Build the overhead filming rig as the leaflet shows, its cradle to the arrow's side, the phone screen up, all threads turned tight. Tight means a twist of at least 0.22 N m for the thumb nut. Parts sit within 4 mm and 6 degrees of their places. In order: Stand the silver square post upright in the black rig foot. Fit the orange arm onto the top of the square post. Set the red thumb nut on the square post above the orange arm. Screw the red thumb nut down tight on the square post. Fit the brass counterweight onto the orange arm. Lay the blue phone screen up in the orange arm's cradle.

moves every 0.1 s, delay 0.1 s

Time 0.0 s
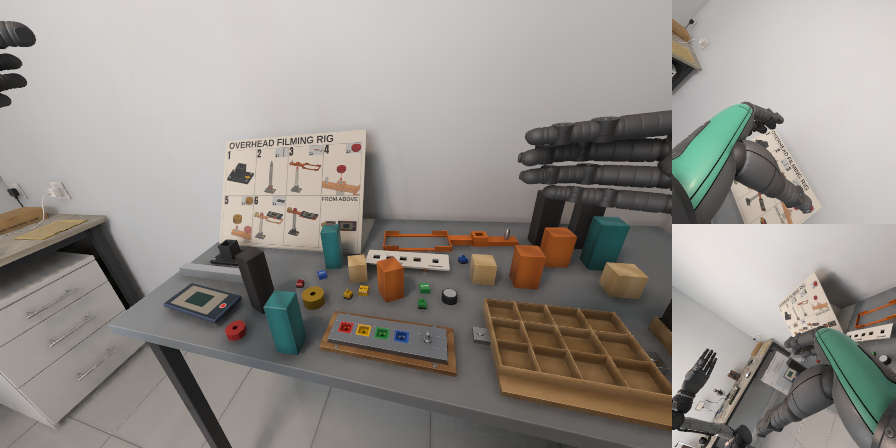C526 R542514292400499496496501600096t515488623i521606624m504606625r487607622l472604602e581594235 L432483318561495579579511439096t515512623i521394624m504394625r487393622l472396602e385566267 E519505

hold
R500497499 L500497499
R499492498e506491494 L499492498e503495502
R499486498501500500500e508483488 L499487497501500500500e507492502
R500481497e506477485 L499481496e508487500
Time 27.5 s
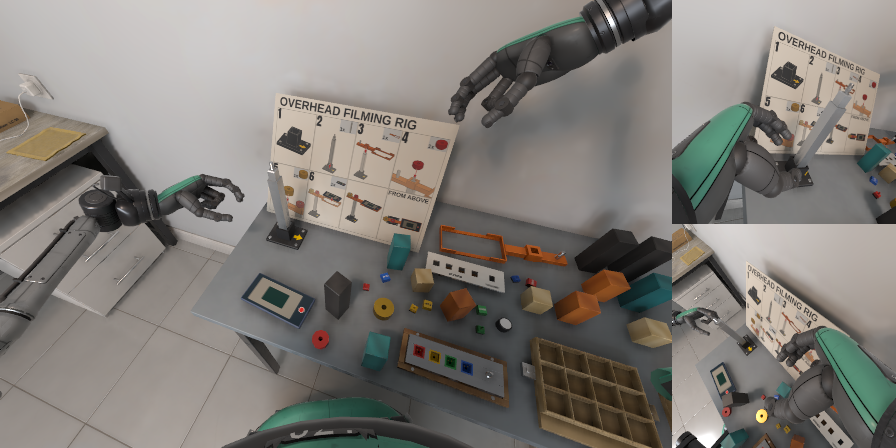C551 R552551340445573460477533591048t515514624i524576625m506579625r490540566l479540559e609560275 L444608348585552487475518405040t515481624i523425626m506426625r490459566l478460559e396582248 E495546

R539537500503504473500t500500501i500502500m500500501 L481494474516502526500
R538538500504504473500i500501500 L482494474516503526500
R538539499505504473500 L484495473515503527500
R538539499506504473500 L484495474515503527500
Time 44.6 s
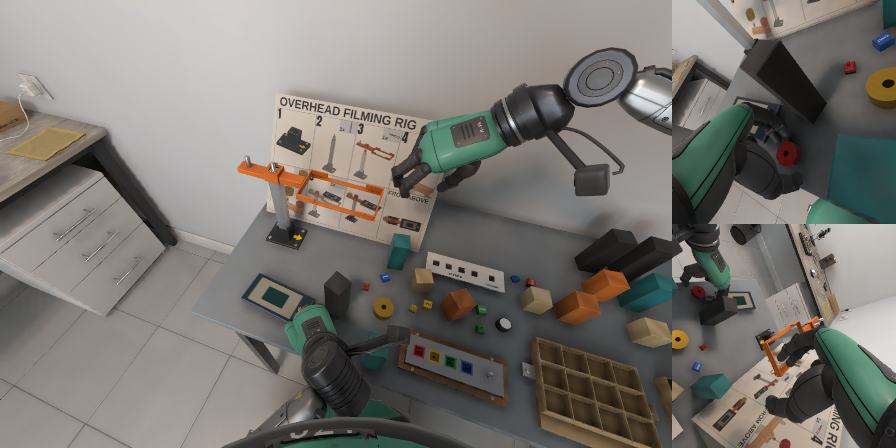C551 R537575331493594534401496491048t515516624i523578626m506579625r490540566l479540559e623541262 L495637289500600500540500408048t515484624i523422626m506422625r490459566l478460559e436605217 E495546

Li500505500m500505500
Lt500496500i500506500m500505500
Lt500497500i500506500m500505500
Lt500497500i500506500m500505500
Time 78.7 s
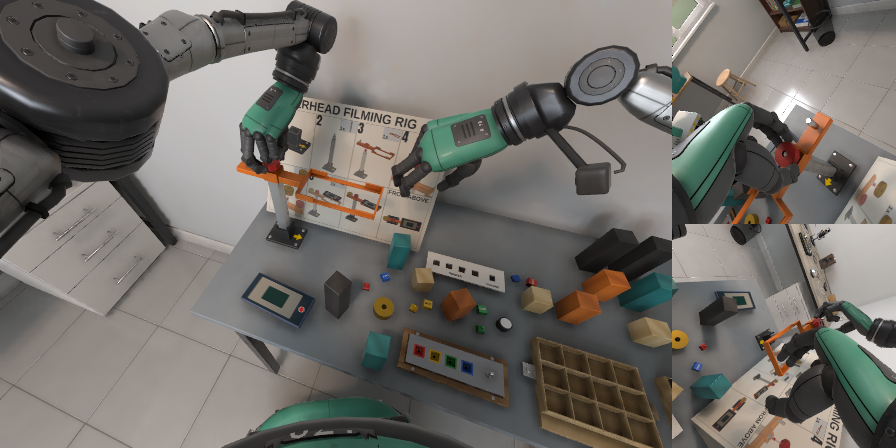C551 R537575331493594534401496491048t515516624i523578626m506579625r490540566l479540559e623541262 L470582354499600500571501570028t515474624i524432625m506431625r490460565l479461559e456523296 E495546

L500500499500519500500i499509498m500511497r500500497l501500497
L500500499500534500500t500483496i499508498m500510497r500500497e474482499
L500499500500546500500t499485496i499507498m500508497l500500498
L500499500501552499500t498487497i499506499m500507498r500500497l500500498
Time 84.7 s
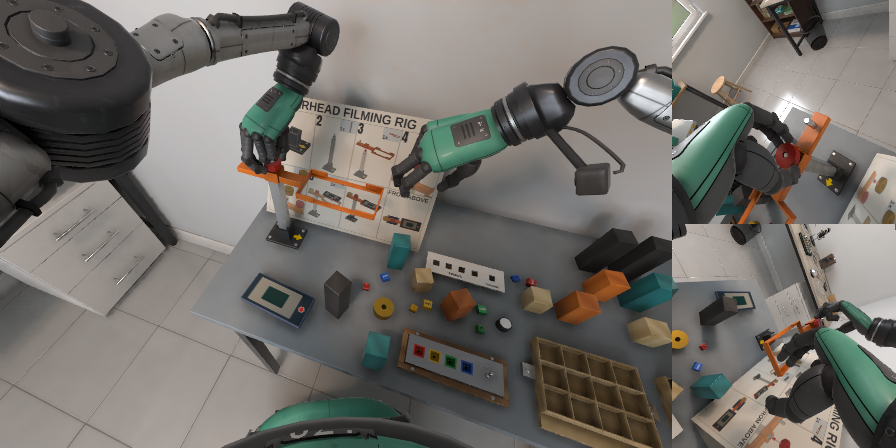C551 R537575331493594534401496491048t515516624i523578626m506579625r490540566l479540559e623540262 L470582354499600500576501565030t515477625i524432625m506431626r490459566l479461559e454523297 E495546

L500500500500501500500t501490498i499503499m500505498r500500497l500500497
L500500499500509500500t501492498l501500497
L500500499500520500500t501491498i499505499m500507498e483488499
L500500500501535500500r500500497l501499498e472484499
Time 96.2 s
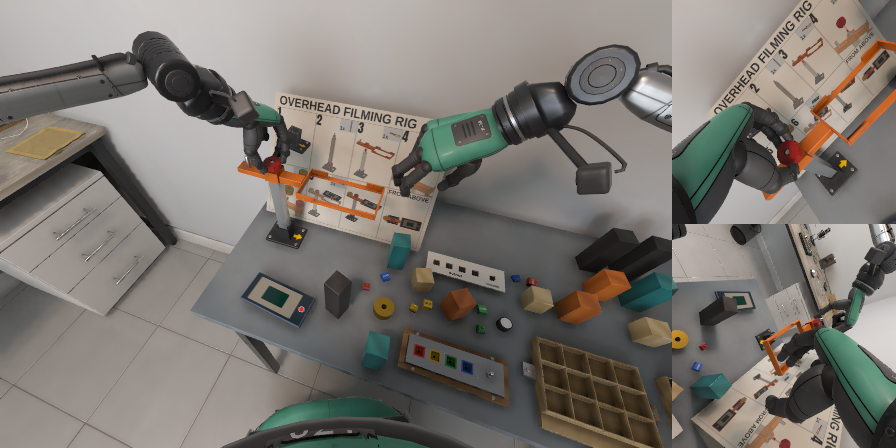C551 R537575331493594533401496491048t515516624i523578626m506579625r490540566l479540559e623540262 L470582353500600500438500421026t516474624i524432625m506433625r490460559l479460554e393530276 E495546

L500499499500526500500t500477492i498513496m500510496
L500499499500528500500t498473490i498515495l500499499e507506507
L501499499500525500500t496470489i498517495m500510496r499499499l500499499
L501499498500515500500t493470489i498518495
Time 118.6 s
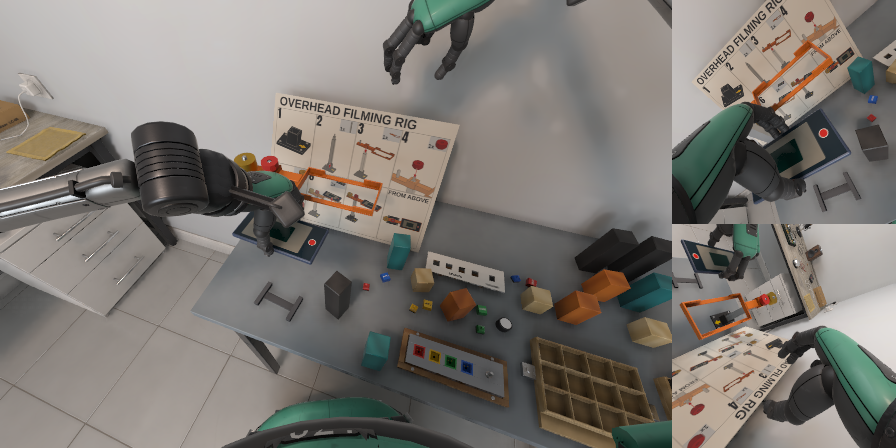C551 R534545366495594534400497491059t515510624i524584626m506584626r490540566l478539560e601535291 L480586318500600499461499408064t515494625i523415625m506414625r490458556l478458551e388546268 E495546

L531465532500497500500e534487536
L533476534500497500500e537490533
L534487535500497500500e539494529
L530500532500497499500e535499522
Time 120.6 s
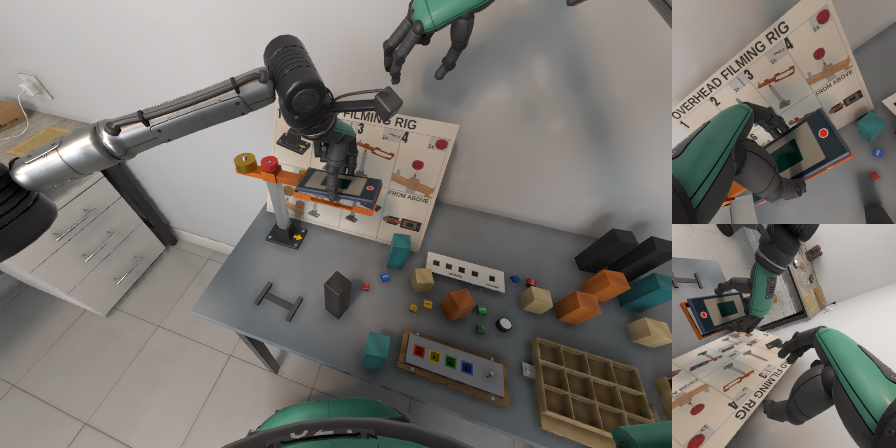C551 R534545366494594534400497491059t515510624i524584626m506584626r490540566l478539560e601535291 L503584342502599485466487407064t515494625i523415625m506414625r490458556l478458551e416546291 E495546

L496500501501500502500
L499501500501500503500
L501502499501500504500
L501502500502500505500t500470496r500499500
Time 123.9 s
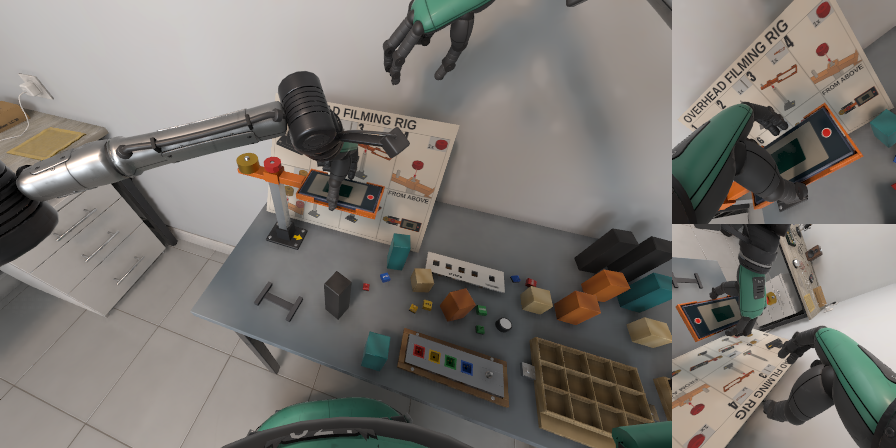C551 R534545366494594534400497491059t515510624i524584626m506584626r490540566l478539560e601535291 L504589343497600499467498406076t515499625i524408625m507408625r490459559l478460554e416546290 E495546

L500499500t500503500i500496500m500496500r500500502l500500503
L500495500t500506500i500493500m500493500r500500502l500500502
L500488499
L500479496i500497500r500500502l500500501
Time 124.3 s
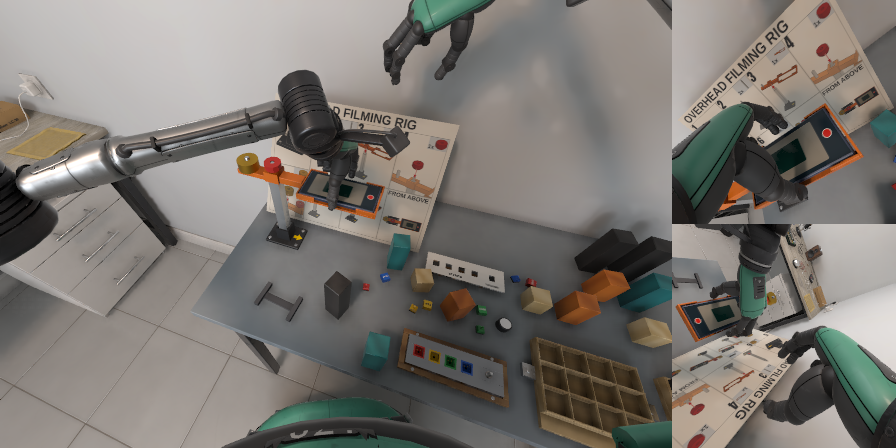C551 R534545366494594534400497491059t515510624i524584626m506584626r490540566l478539560e601535291 L504588343497600499467498406082t515502625i524404626m507405625r490459563l478460557e416546290 E495546

L500471493r500500502l500500501
L500465486
L500464479r500500502
L500466476e496482500
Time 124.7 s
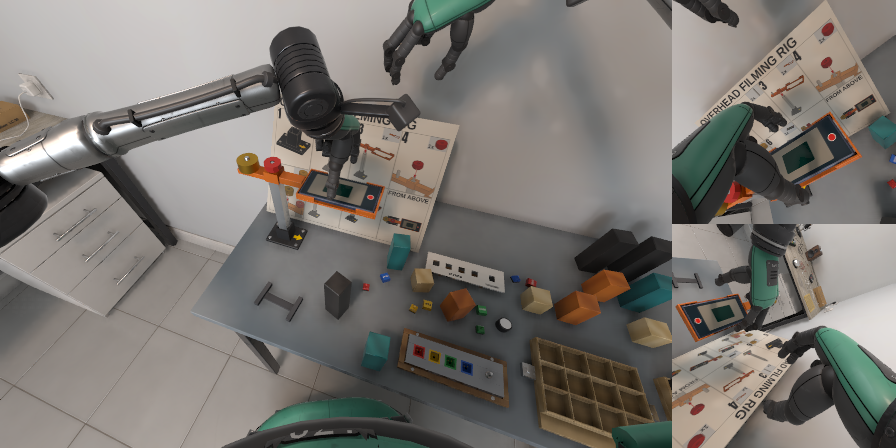C551 R534545366494594534400497491059t515510624i524584626m506584626r490540566l478539560e601535291 L504578341497600499467498406088t515505625i524401625m507401625r490459565l478460559e416542291 E495546

L500471475l501501501
L500479479
L500486486
L500493493
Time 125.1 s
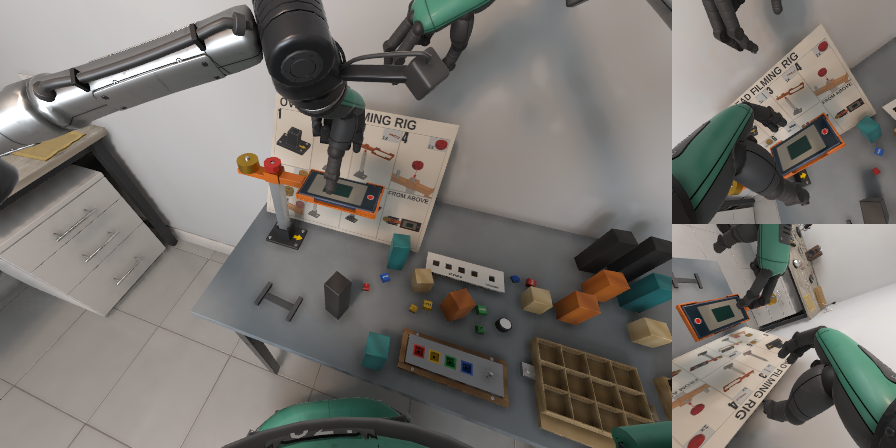C551 R534545366494594534400497491059t515510624i524584626m506584626r490540566l478539560e601535291 L503564330497600500467499405088t515505625i524401625m507401625r490459566l479461560e414536291 E495546

hold
hold
hold
hold
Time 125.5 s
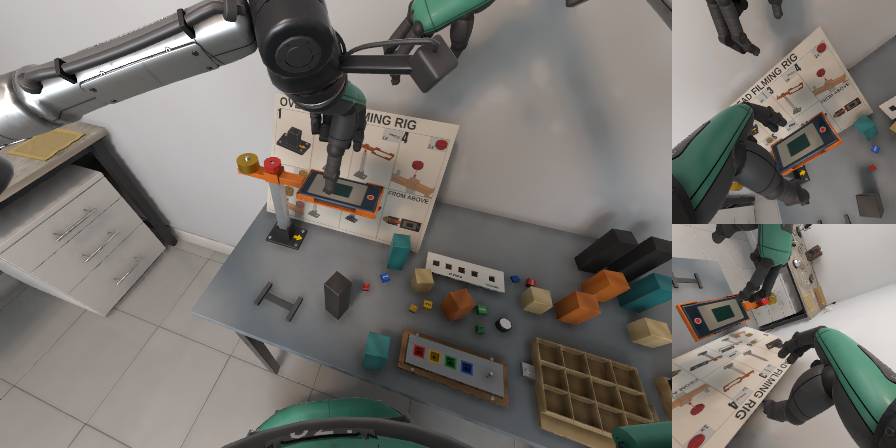C551 R534545366494594534400497491059t515510624i524584626m506584626r490540566l478539560e601535291 L503562328497600499467498405088t515505625i524401625m507401625r490459566l479461560e414535291 E495546

hold
hold
hold
hold
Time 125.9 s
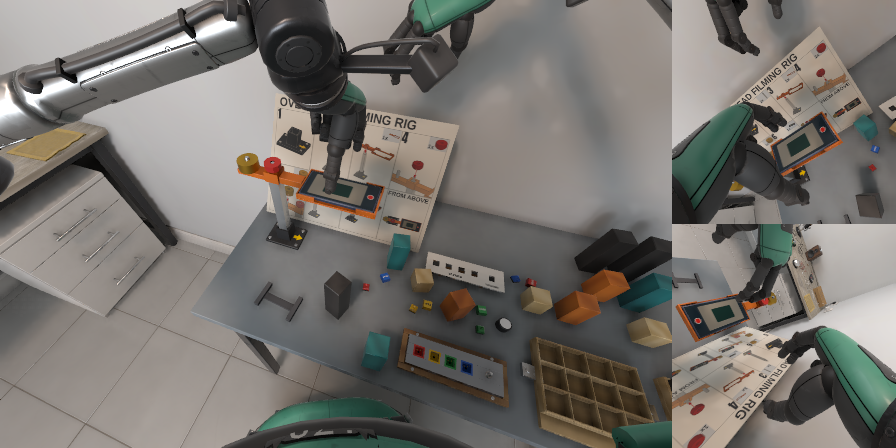C551 R534545366494594534400497491059t515510624i524584626m506584626r490540566l478539560e601535291 L503562328497600499467498406088t515505625i524401625m507401625r490459566l479461560e414535291 E495546

hold
hold
hold
hold
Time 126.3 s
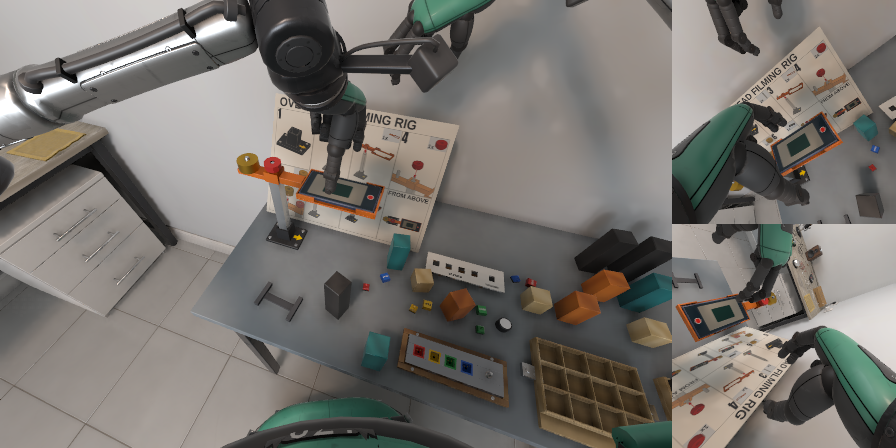C551 R534545366494594534400497491059t515510624i524584626m506584626r490540566l478539560e601535291 L503562328497600499467498406088t515505625i524401625m507401625r490459566l479461560e414535291 E495546

done
